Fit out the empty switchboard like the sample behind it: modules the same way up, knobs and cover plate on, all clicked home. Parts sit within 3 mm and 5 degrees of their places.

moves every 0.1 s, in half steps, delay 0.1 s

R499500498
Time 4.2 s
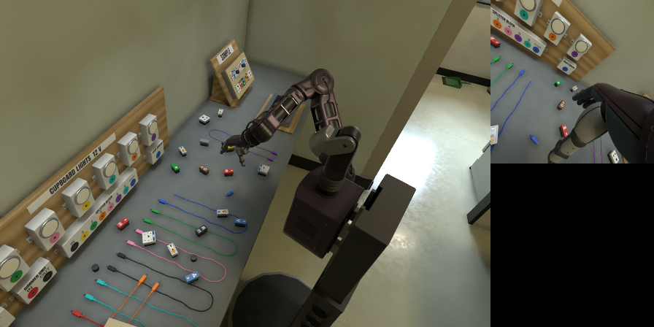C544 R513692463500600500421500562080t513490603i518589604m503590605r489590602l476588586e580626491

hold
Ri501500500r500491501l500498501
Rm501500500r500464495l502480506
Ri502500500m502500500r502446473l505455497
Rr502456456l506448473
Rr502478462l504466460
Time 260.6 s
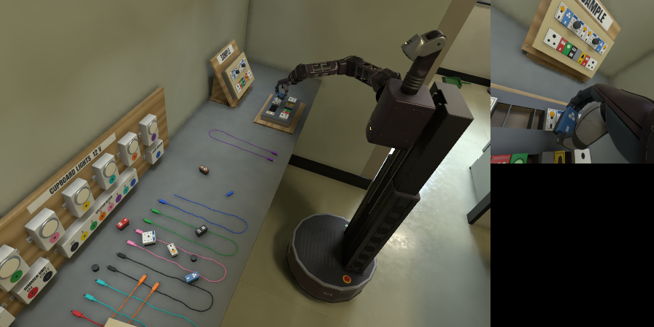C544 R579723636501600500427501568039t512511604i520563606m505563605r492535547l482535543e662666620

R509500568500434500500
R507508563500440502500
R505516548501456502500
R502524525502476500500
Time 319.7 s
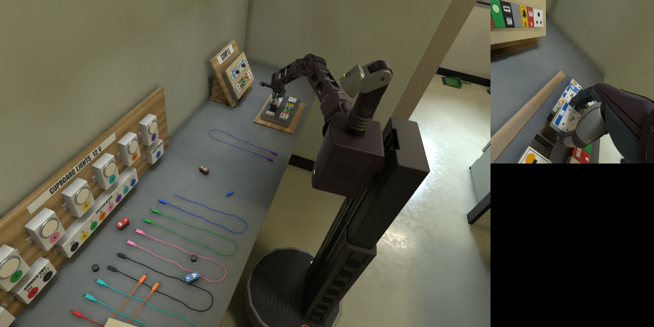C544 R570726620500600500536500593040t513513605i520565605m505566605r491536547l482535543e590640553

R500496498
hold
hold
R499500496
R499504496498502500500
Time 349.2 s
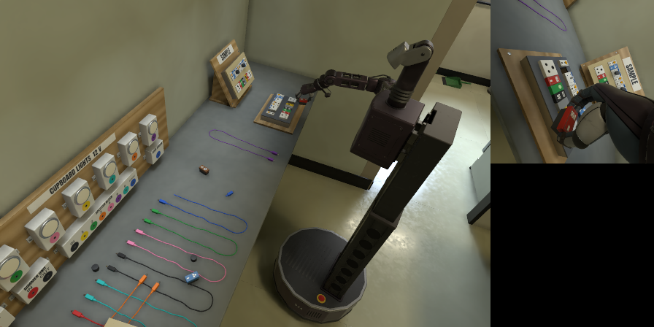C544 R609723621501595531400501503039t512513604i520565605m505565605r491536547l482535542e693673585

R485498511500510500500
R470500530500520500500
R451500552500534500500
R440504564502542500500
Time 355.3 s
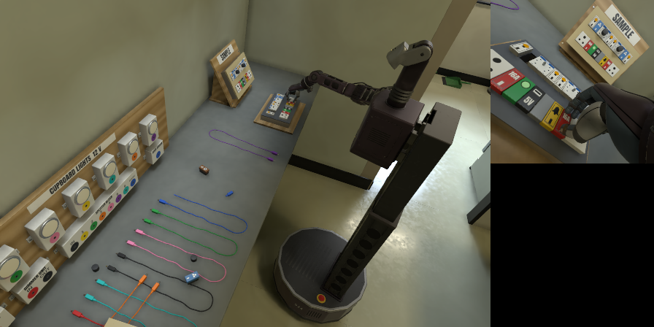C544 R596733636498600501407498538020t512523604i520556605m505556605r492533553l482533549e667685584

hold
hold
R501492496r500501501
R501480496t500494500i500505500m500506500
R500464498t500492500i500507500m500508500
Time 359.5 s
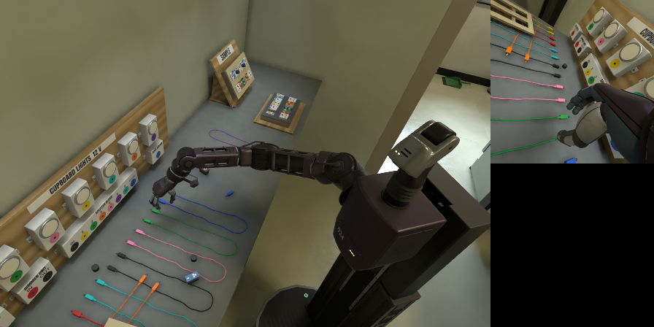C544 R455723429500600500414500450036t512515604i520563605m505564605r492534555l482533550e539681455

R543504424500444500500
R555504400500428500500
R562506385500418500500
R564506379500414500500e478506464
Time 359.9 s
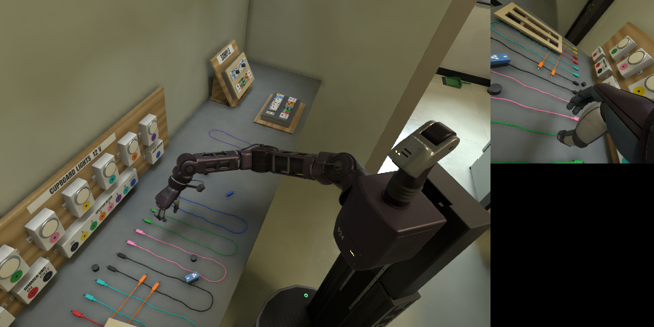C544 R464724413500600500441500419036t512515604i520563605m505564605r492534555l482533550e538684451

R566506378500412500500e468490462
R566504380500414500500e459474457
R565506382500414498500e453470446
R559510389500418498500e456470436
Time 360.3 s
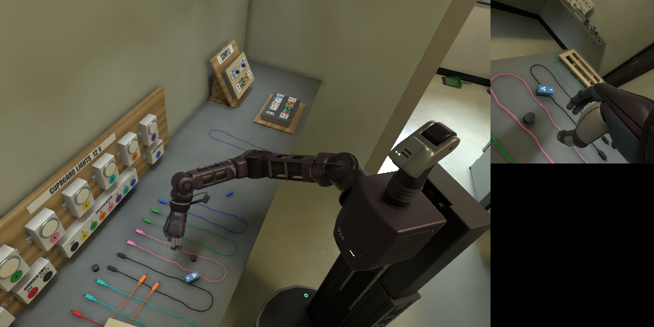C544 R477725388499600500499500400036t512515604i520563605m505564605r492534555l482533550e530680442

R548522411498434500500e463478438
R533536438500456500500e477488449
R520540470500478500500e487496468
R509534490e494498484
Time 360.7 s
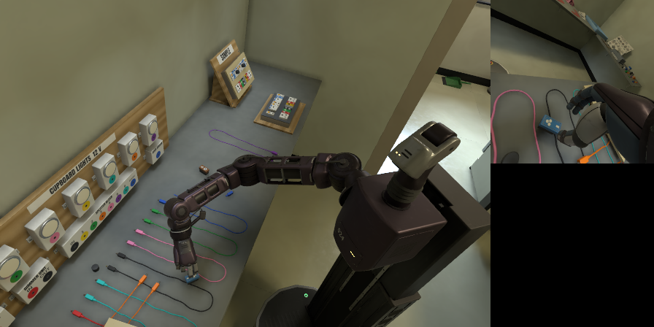C544 R485732372500600500540500408036t512515604i520563605m505564605r492534555l482533550e525677432

R502518500
R502506499500500500500
R502500499
hold
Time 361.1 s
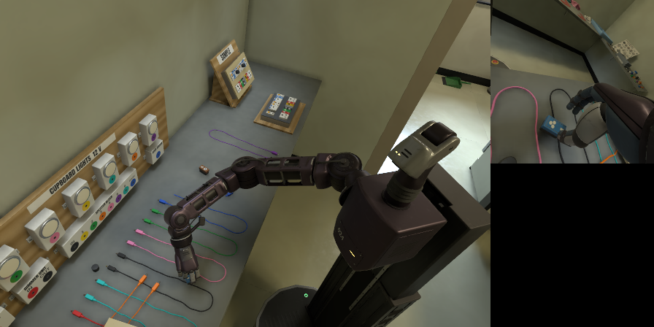C544 R485735372500600500541500409036t512515604i520563605m505564605r492534555l482533550e524677431

hold
hold
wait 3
R503508503500494500500
R503520505500488500500
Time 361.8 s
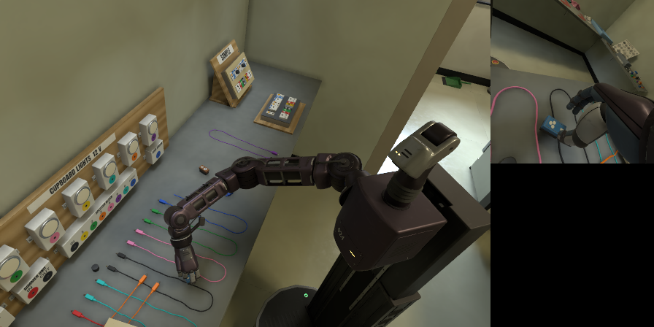C544 R485735372500600500542500409036t512515604i520563605m505564605r492534555l482533550e524677431

R503534503500486500500
R501540502500488500500
R502536500
R502524500t500507500i500494500m500494500
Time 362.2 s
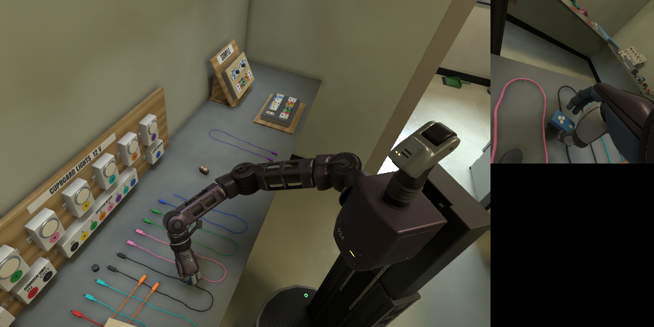C544 R486743373501600500549500413036t512515604i520563605m505564605r492534555l482533550e525681426

R502512499t500513500i500488500m500488500
Rt500513500i500488500m500488500
R502502499t500503500i499499500m500499500
Rt501506498i499499499m500499498r500500499l500500499
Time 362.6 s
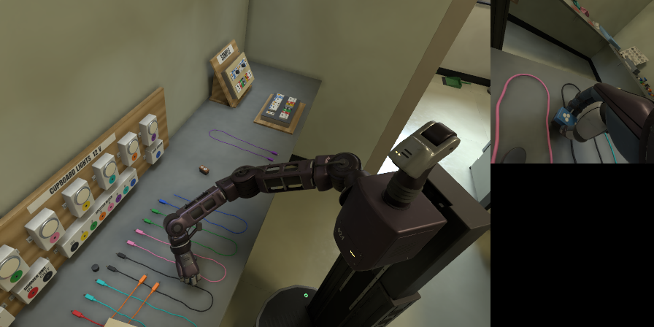C544 R486745373500600500549500413019t512523605i520555606m505555606r492534555l482533550e525682425

Rt501511496i499497498m500497497r500500497l501500498
Ri499495499m500495498
Rt501510497i499494498m500494498l501500498
Rr500500498l501500498
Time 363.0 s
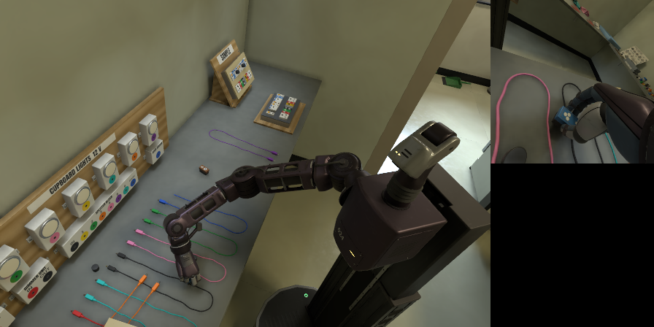C544 R486745373500600500549500413017t512525604i520555605m505556605r492534553l483533548e525682425

Rr500500498
R502490499r500500498l500500498
R502474499e495482513
R500446500i500495499r500500498l500500498e488462524
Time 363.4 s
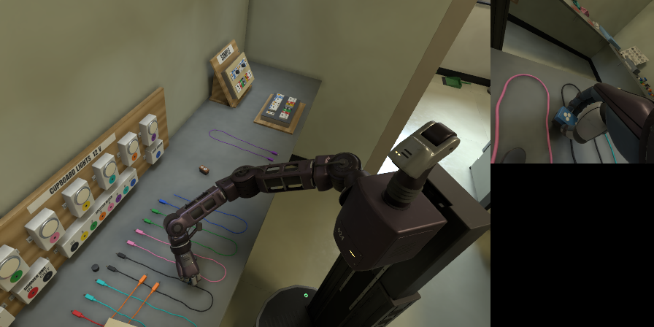C544 R486743373500600500549500413017t512525604i519555605m505555605r492534550l483533546e525680426

R502414500e486442534
R502402499e486438532
R504416499m500495499r499501498l500501499e490446524
R504448499e493466513
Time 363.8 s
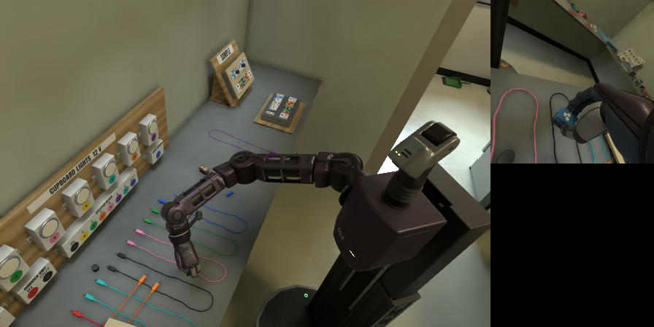C544 R486726373500600500549500413017t512525604i520555605m505555605r492534549l483533544e522669432

R502476499500498500500
hold
hold
hold
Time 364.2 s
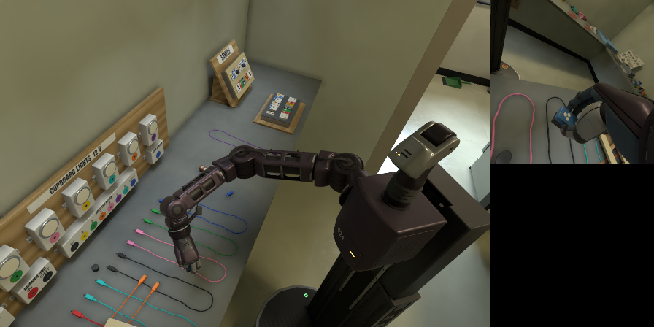C544 R486723373500600500550500413017t512525604i520555605m506555605r491535548l482534544e522667433

B500499499
R502498499 B500495492
B499486480
B498475465
B498466452
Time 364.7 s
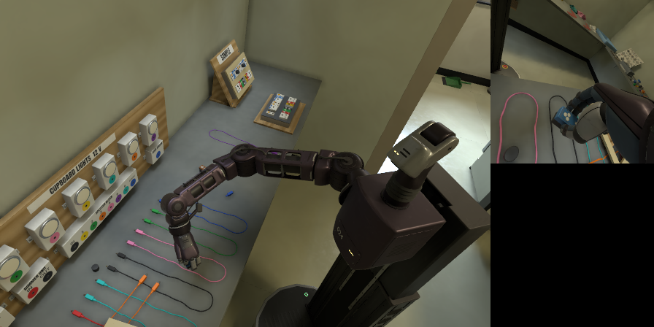C544 R485723381500600501546501411017t512525604i520555605m506555605r491535548l482534544e524667443

B497459441
B496454434
B495450428
B495448425
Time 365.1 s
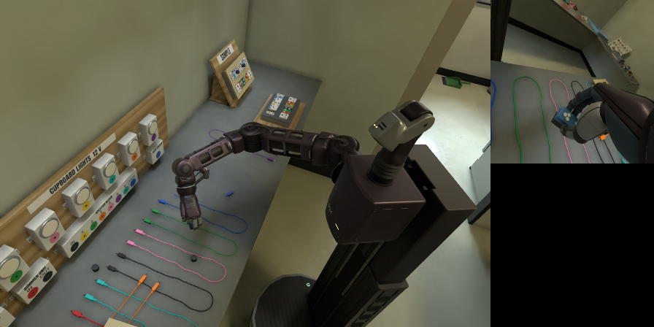C544 R485723431500600500527500404017t512525604i520555605m506555605r491535548l482534544e535667480

B495450427
B495452431
B496457438
B497465449
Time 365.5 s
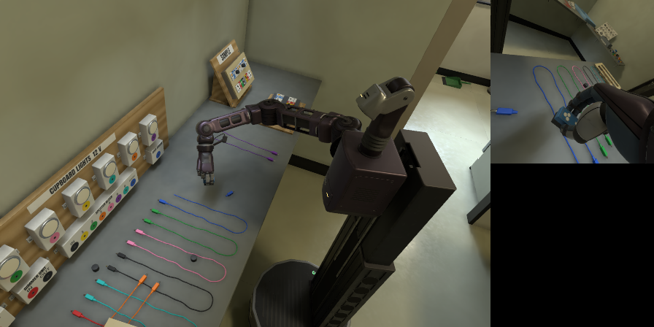C544 R495723474500600500508500400017t512525604i520555605m506555605r491535548l482534544e555667516

B498473461
B499484476
B500493490
hold
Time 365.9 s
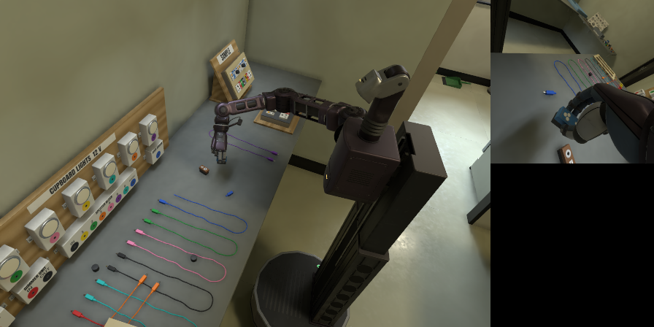C544 R504723496500600500498500400017t512525604i520555605m506555605r491535548l482534544e565667529

hold
hold
hold
R512498517500516500500
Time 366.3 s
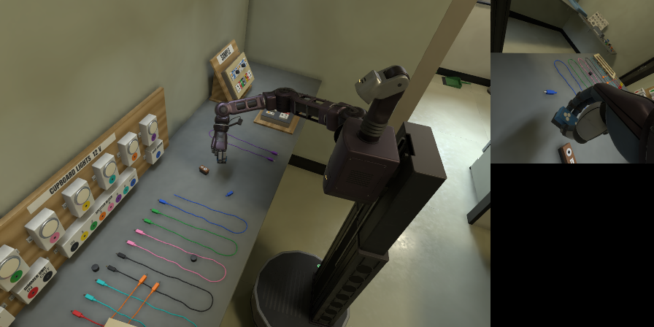C544 R503723495500600500498500400017t512525604i520555605m506555605r491535548l482534544e565667529

R522498536500534500500
R538498565500558500500
R551500588500576500500
R560500601500586500500
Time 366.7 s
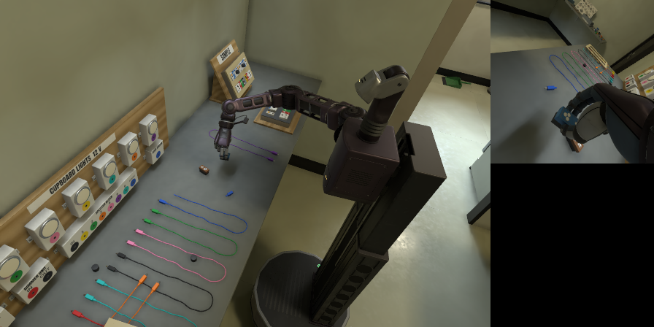C544 R510723508500600500462500408017t512525604i520555605m506555605r491535548l482534544e580666540

R558498600500588500500e617468553
R558498600500590500500
R556498600500590500500
R558498602500590500500
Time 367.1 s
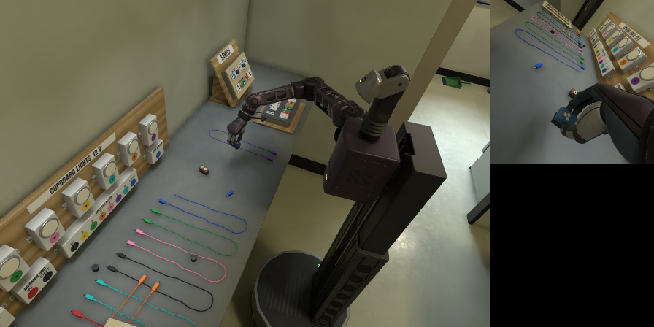C544 R522723530500600500415500448017t512525604i520555605m506555605r491535548l482534544e603660549

R558500602500590500500
R558500600500590500500
R558500602500592500500
R556498602500590500500
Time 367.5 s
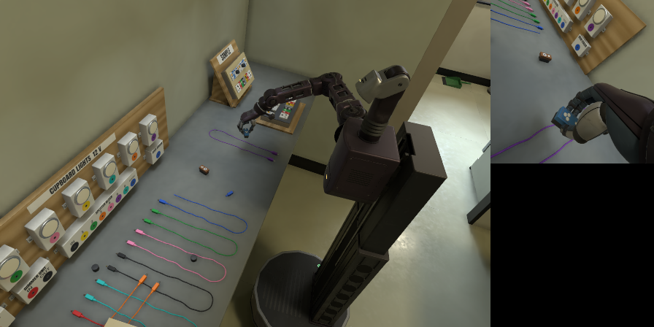C544 R532723549500600500400500502017t512525604i520555605m506555605r491535548l482534544e619655550

R556498602500590500500m499494498r500501499l500501499
R556500602500590500500
R555500604500592500500
R555500604500592498500
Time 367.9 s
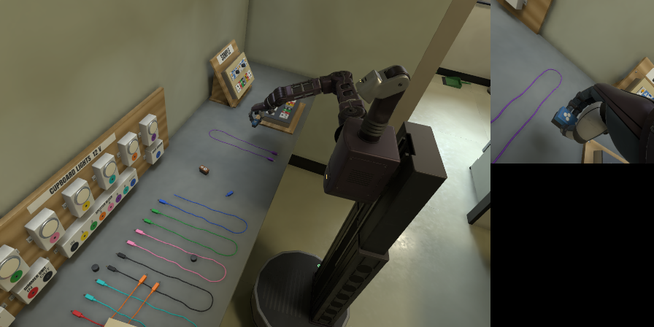C544 R546723573499600499426500567017t512525604i520555605m505555605r491535547l482535543e625653549

R556500602500592498500
R554500601500592498500
R555500604500592498500
R555500604500592498500
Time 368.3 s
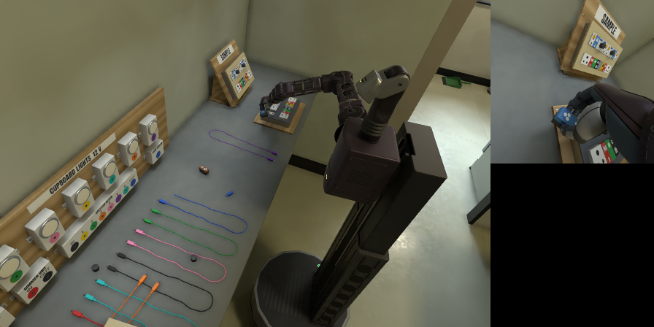C544 R556723591499600499473501596017t512525604i520555605m505555605r491535547l482535543e622655550

R553502597502588499500e442516501
R542512576500570498500
R530520554500552498500
R516526526500528498500
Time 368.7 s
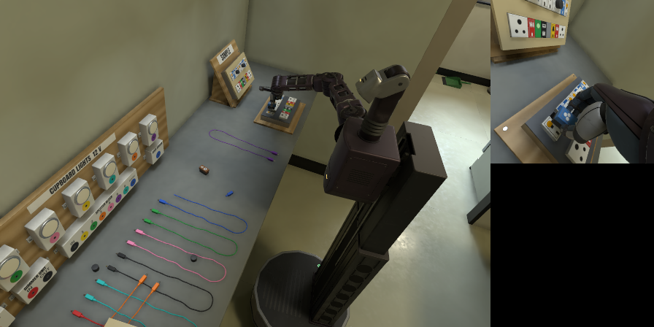C544 R566725610500600499527501596017t512525604i520555605m505555605r491535547l482535543e611658550

R504522507500512500500
R500512498
R499504496502500500500
hold
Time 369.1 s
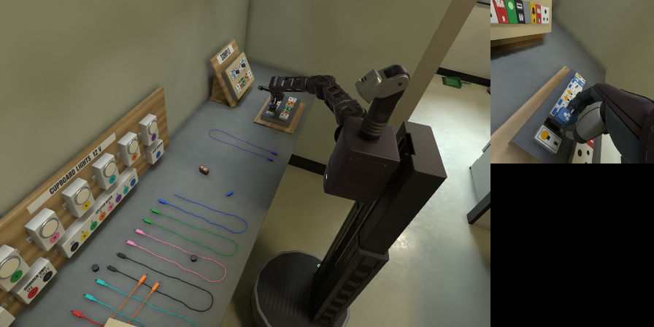C544 R567729613500600500536500593017t512525604i520555605m505555605r491535547l482535543e608660549

Rt500510498r500501500l500501500
hold
hold
hold
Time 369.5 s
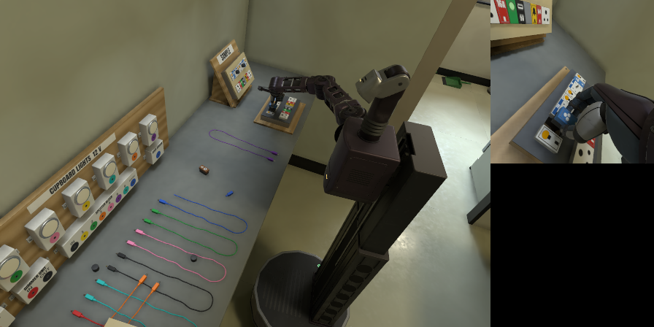C544 R567729613500600500536500593017t512525604i520555605m505555605r492536547l482535543e608660549

R499496496
hold
hold
hold
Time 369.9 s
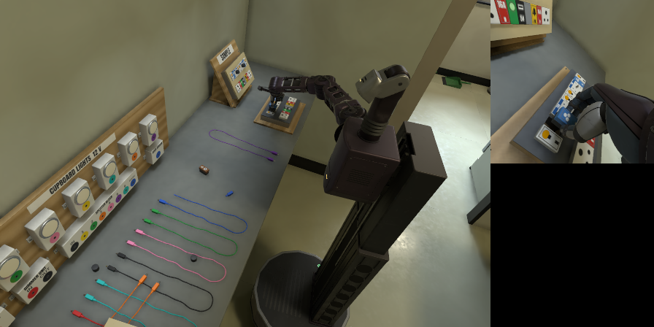C544 R567729612500600500536500593017t512525605i520555605m505555605r492536547l482535543e608660549

R497502497
R497504495500502498500
R495512495
R495518495502502499500
R497522495
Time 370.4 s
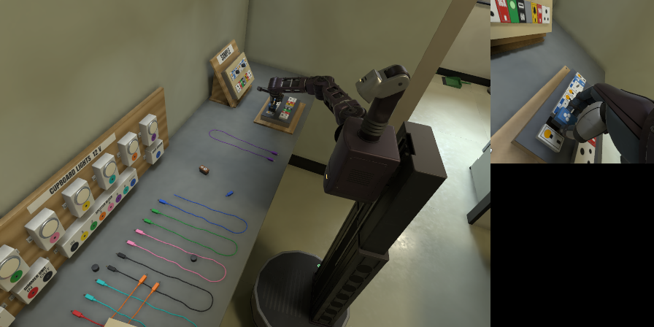C544 R566730612501600500537500593017t512525605i520555605m505555605r492536547l482535543e606662549

R500520498
R500514498
R501508496
R501502496
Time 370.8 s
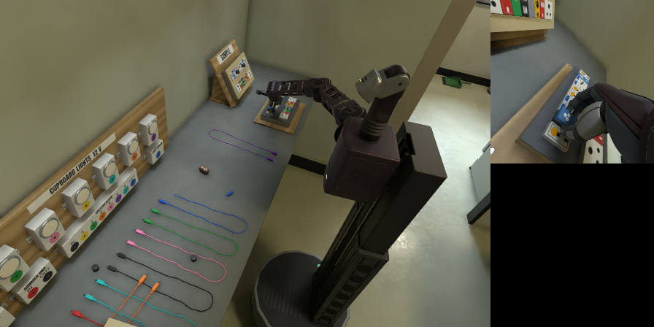C544 R566734612501600501537499593017t512525605i520555605m505555605r492536547l482535543e605663548

hold
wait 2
Rt500508497i500497499m500496498
R500500498t500503500i500499500m500499500
Rt500499500i500501500m500501500
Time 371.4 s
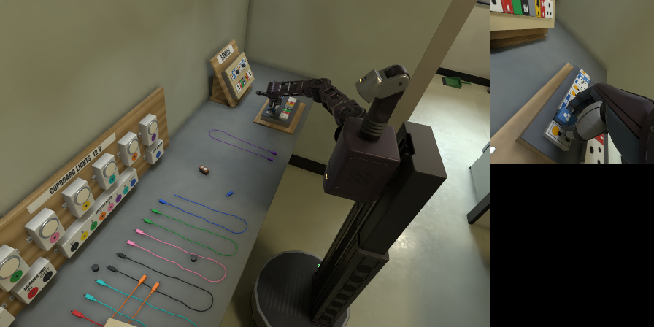C544 R566735612501600501537499593018t512524604i520555605m505555605r492536547l482535543e605664548

R500496498t500497500i500503500m500503500
R500490498t500495500i500505500m500505500
R500476498m500504500
R501466496t501506500i500496500m500495500r500498509l501497508
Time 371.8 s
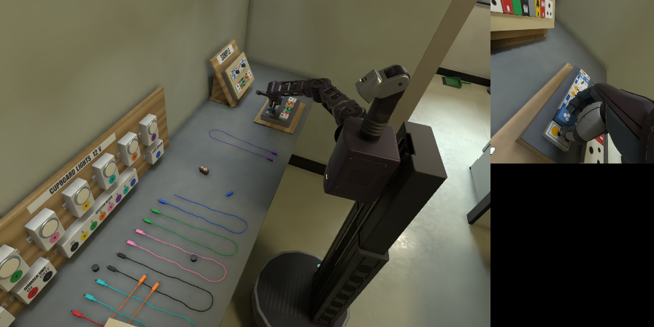C544 R566733612501600501537499593027t512520605i520559605m505560605r492536547l482535543e606663548

R501474496498500500500t501507500i500496500m500495500
R502488499498500501500i500495500m500495500r500498507
R502500500498500501500t500505500i500496500m500495500l500500502
R504502501498500501500t500505500i500496500m501495500
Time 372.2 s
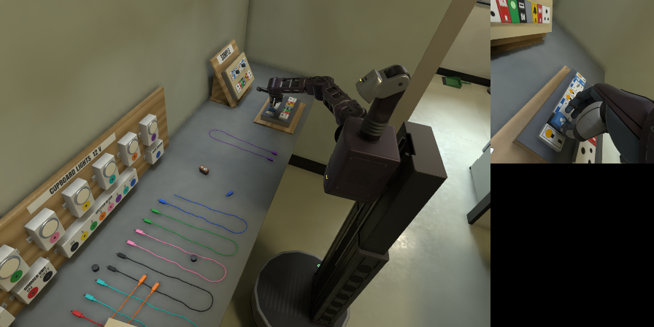C544 R566729612500600500537500593015t513527605i520555605m505555605r492534555l482532550e607661549

R502502499i500495500m501495500
R502502499498500501500t500505500i500495500m500494500
Rt500505500i500495500m500494500
R500502498t500505500i500495500m500494500
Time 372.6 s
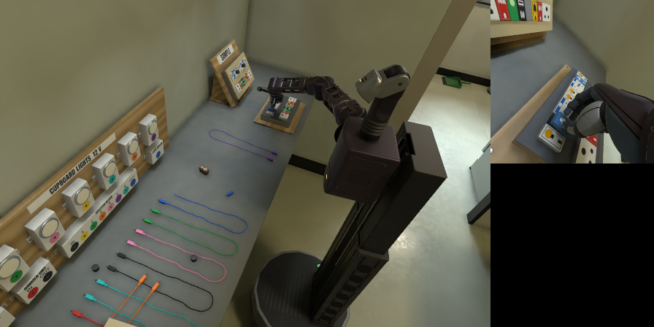C544 R566730612499600498537502593002t513533605i520548605m505547606r492534555l482533550e607662549

R500508498t500504500i500495500m500495500
R500516498i499495500
R501522496t500505499i499498500m500497499
R501528496t500508497i499497499m499496498r500500499l500500499
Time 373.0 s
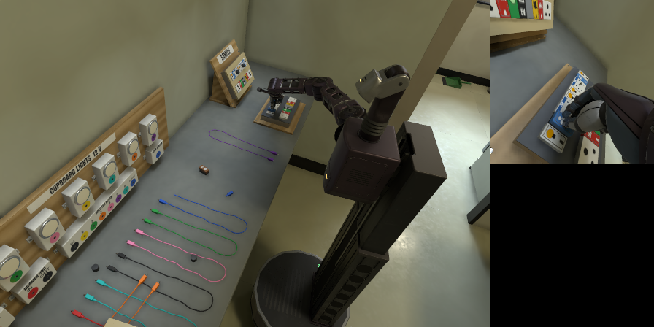C544 R566732613499600498537502593000t513535605i520544606m505543606r492534555l482533550e606663548

R500528498t500509496i499497498m499495497r500500498l500500498
R500528498t501510496i499496498r500500497
R500534498499500498500t501513495i498494497m500494497l501500498
R500534500r500500498l501501498
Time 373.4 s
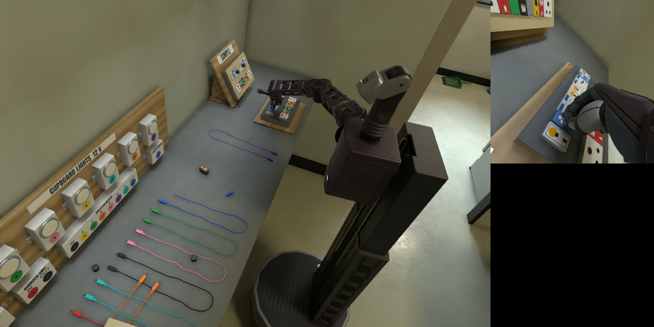C544 R567735612499600499537502593000t513537604i520543605m505541605r492534553l482533548e604665548

R500532498i499495498r500500498
R498530500
R498510500t500507497i499497499m499498498
R498492500t499499499i500502500m500503500r500500502l500500501
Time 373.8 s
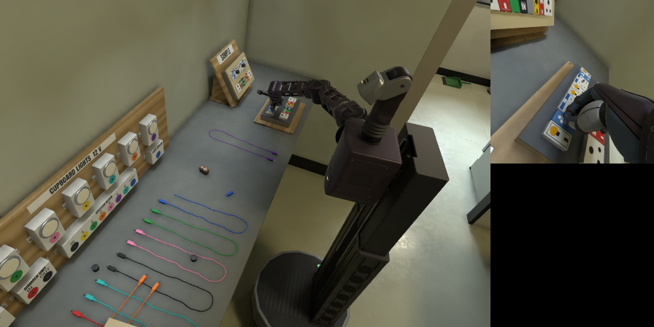C544 R567735612499600499537502593000t514538604i520543605m506541605r492534551l483534547e604665548

R500486500t499493500i500505500m500507500
hold
Rm500505501r500500502l500500501
Ri500501501l500500501
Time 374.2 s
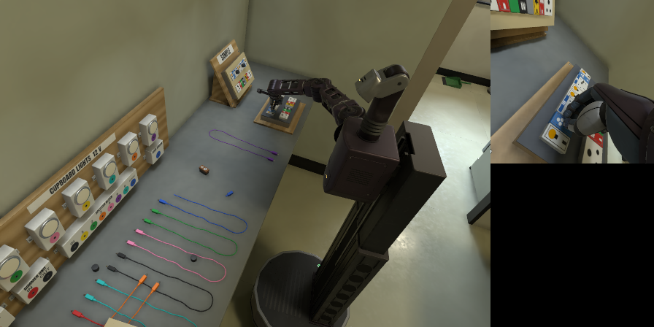C544 R567734613500600498537502593003t513532604i520548605m506547605r492534553l482533548e606663548

Rr500500502l500500501
R499494498l500500501
R499480498l500500501
R496462493502496500500t500487501i500512500m500512500
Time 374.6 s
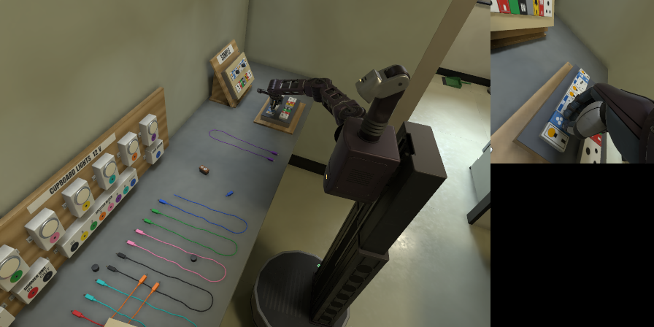C544 R566732612500600498537502593005t513531604i520548606m505549605r492534555l482533549e606662548

R491448486504486499500t500479501i500520500m500520500
R477454474504468499500t500481500l500499501
R460472460502446500500
R448492449500430500500
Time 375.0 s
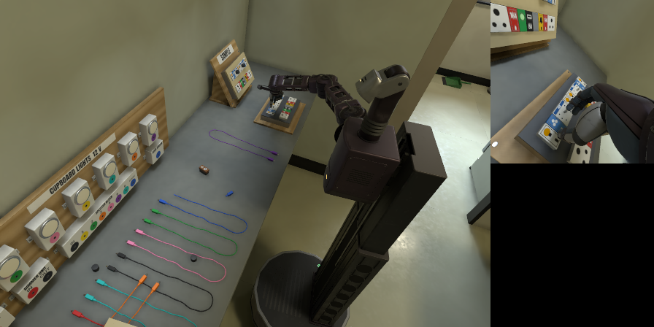C544 R563724609500600500522500597041t513512605i520566606m505567606r492534555l482533550e613658550

R444500441500422500500
R442504441498420500500
R442504441498420501500
R448504449500430502500
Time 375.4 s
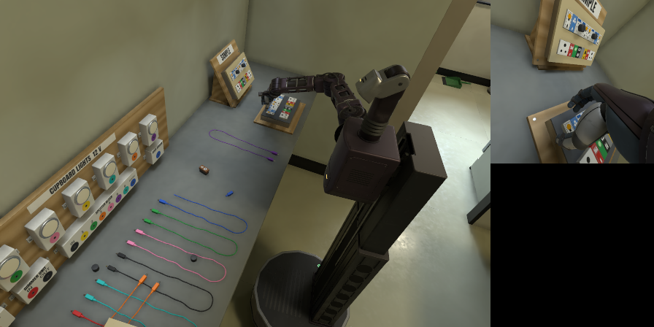C544 R550724596500600500462500592046t513510604i520568606m505569605r492534555l482532550e618656550

R462502460500448502500
R477502476500468500500
R488500489
R497500495
